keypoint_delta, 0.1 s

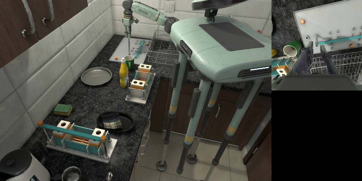R -57 702 1504, 0 100 0, 41 0 91, 23. Base. Camera 907, 0 65 76, 100 0 0

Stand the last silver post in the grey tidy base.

R499500498500500502500499502 B500500500
